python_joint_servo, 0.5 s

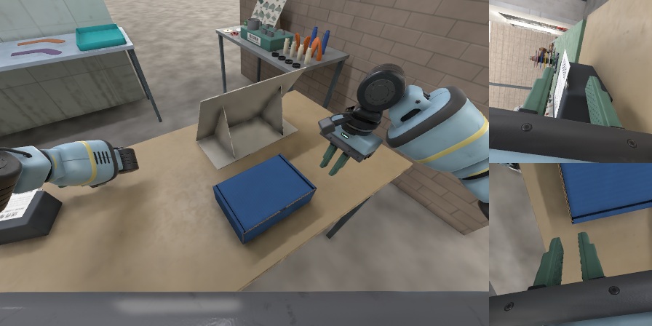R joints 85 43 -53 104 84 -108 -67, 474 -220 995, -8 14 -99, 85 53 1, 20. L joints 103 35 -134 60 52 -107 51, 505 577 900, -24 96 -13, 4 -13 -99, 40. Torso joints 453. Base. Head 0 49. Camera 164 0 1365, 66 0 -75, 0 -100 0
right.servo_j([1.491, 0.743, -0.931, 1.812, 1.470, -1.887, -1.164])
right.gripper.move(0.020)
left.servo_j([1.803, 0.604, -2.333, 1.040, 0.905, -1.868, 0.889])
left.gripper.move(0.040)
torso.move(0.453)
base.move(0.000, 0.000, 0.000)
head.move(-0.002, 0.851)

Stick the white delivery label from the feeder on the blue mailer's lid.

right.servo_j([1.493, 0.743, -0.929, 1.813, 1.471, -1.888, -1.162])
left.servo_j([1.782, 0.666, -2.296, 1.037, 0.839, -1.839, 0.867])
head.move(-0.001, 0.850)
